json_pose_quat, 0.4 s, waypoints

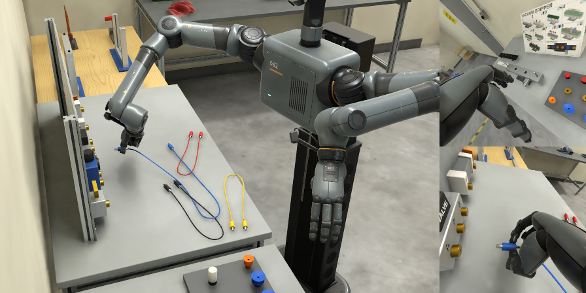R 511 -408 69, 34 -16 -93, -73 -67 -15, 2, tips 16 32 107, 25 56 109, 6 45 63, -14 43 57. L 441 435 303, 0 0 -100, -71 -71 0, 96, tips 17 13 122, 29 -106 123, 6 -107 125, -18 -107 121. Base. Camera 1175 1002 1075, -52 -66 -54, -79 61 2
{"right": {"position": [0.511, -0.408, 0.069], "rotation": [0.001, 0.893, -0.409, 0.189], "gripper": 0.002, "thumb": [0.016, 0.032, 0.107], "index": [0.025, 0.056, 0.109], "middle": [0.006, 0.045, 0.063], "ring": [-0.014, 0.043, 0.057]}, "left": {"position": [0.441, 0.435, 0.303], "rotation": [0.001, 0.924, -0.383, -0.001], "gripper": 0.096, "thumb": [0.017, 0.013, 0.122], "index": [0.029, -0.106, 0.123], "middle": [0.006, -0.107, 0.125], "ring": [-0.018, -0.107, 0.121]}, "base": [0.000, 0.000, 0.000]}

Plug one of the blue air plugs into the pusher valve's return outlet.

{"right": {"position": [0.548, -0.420, 0.054], "rotation": [-0.029, 0.923, -0.338, 0.183], "gripper": 0.000, "thumb": [0.019, 0.047, 0.100], "index": [0.024, 0.042, 0.100], "ring": [-0.013, 0.043, 0.057]}}
